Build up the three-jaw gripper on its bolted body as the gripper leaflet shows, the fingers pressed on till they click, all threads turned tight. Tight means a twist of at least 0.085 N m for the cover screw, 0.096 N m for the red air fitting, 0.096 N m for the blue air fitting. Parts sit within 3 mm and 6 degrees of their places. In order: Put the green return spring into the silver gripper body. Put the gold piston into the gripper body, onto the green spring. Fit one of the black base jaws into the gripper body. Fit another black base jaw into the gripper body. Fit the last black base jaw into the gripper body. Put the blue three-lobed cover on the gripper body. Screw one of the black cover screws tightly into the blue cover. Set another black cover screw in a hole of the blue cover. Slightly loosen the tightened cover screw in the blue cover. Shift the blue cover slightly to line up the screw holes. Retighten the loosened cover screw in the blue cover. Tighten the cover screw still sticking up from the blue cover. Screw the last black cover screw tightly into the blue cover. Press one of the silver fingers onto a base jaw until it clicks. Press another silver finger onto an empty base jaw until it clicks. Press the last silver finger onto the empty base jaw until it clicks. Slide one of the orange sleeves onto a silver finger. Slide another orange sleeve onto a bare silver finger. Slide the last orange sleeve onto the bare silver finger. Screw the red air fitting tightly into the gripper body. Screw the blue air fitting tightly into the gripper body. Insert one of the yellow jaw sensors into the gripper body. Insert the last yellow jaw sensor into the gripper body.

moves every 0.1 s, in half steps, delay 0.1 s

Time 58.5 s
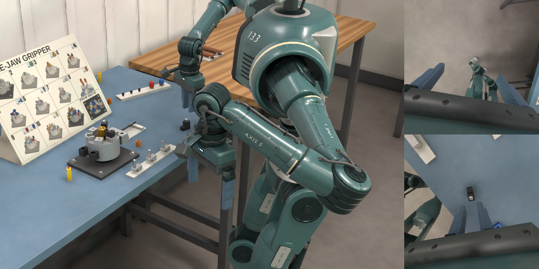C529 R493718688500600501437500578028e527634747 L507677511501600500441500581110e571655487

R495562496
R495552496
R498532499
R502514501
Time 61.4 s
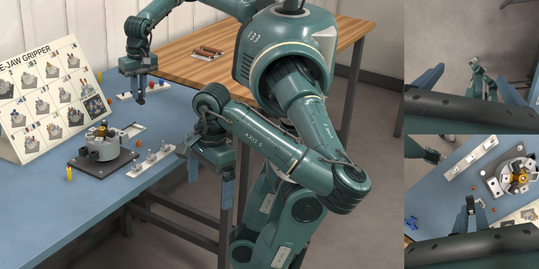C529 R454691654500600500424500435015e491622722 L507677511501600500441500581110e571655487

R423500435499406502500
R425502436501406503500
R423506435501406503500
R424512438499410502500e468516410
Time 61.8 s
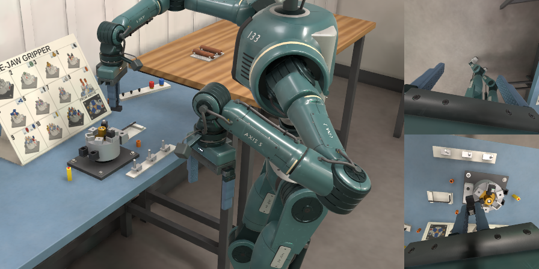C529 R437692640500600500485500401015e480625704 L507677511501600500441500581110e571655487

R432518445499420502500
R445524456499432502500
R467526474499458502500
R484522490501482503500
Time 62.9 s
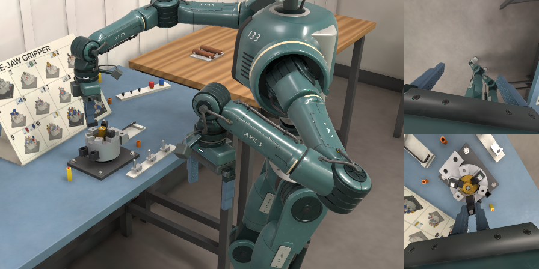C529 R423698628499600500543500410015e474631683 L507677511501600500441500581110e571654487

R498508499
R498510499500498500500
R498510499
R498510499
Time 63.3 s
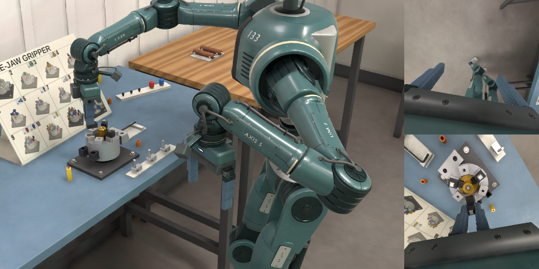C529 R423700628499600500544500410015e474632682 L507677511501600500441500581110e571654487

R498510499
R500510500
R502510501
R502510501
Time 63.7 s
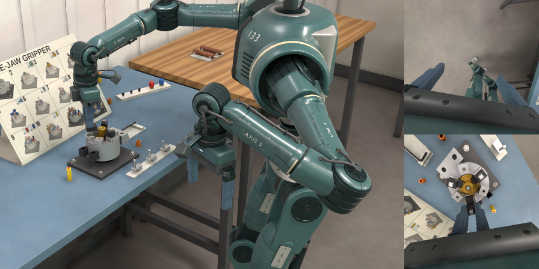C529 R422702628499600500544500410015e474633682 L507677511501600500441500581110e571654487

R502510501
R502510501
R502510501
R500510500
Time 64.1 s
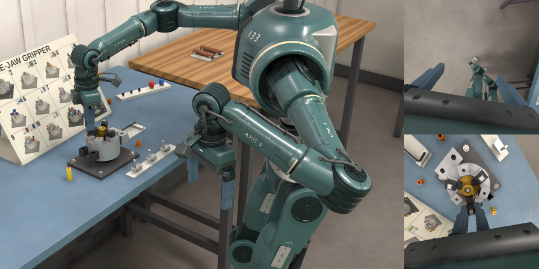C529 R423705628499600500544500410015e474635682 L507677511501600500441500581110e571654487

R500512500
R500514500
R500500500
hold
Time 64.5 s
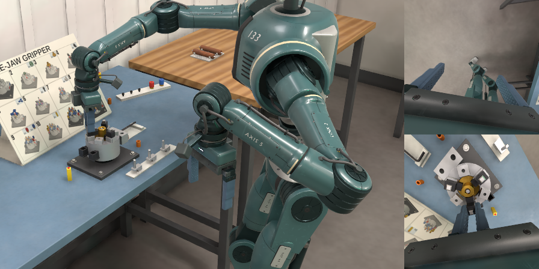C529 R423705628499600500544501410015e474635682 L508677511500600500441500581110e571654487

hold
hold
hold
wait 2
R500500500499500497500
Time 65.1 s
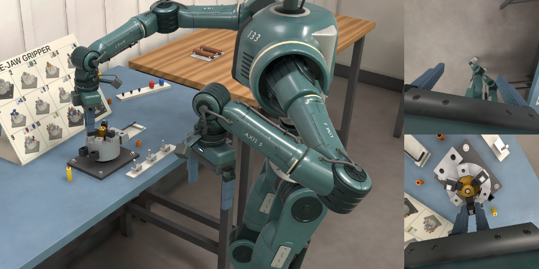C529 R423705628499600500544500410015e474635682 L507677511501600500441500581110e571654487

R500502500
R501502498501500498500
R501502496
hold
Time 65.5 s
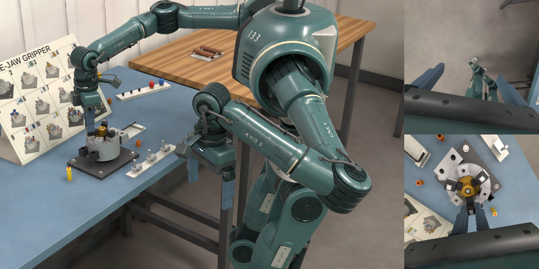C529 R423705628501600500544500410015e474635681 L507677511501600500441500581110e571654487

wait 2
R500500500
R500502500
R500508500
R500510500
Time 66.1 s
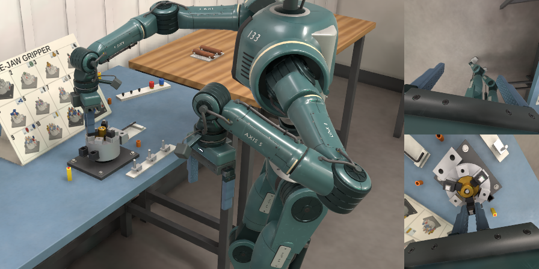C529 R423706628501600500544500410015e474636681 L507677511501600500441500581110e571654487

R500510500
R500510500
R500510500
R500508500
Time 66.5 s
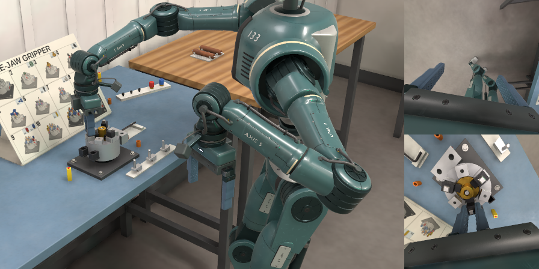C529 R423708628501600500544500410015e474637681 L507677511501600500441500581110e571654487

hold
hold
R500500500
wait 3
R500500500500500500510
R500500500500500500507
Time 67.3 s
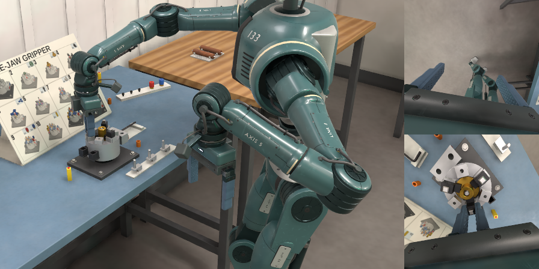C529 R423709627501600500544500410015e474637681 L507677511501600500441500581110e571654487

hold
hold
hold
R500494500
R501482503
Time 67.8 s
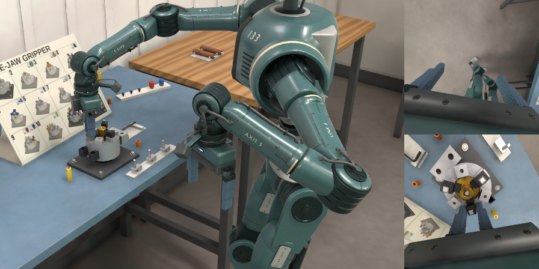C529 R423709627501600500544500410022e474637681 L507677511501600500441500581110e571654487

R501458503
R504438506500502500500
R527446537500512500500
R552466571500524500500
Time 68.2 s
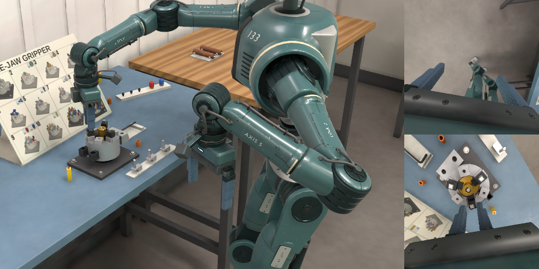C529 R424699629501600500543500409022e475631687 L507677510501600500441500581110e571654487

R567484595500532500500
R573496600499536497500
R577500603499536497500
R577502603501536498500
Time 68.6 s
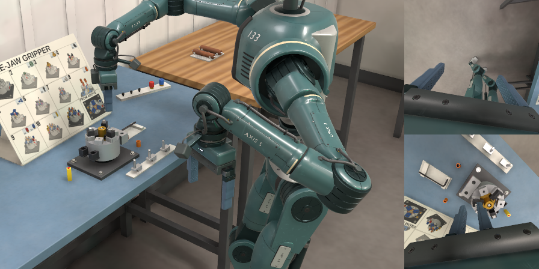C529 R436696646500600500523500403022e481628707 L507677511501600500441500581110e571654487

R575502602501536498500e570490596
R575502602501536498500
R575500602501536498500
R575502600501536498500
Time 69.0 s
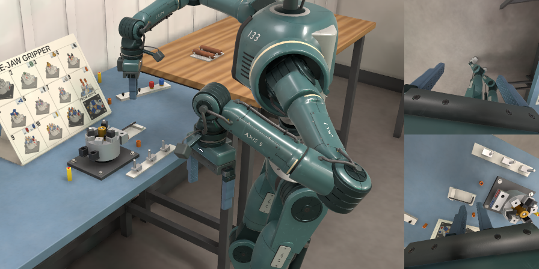C529 R453696669500600499496499400022e497627729 L507677511501600500441500581110e571654487

R577502603501536498500
R575502602501534498500
R575504602501534498500
R575506600501536498500
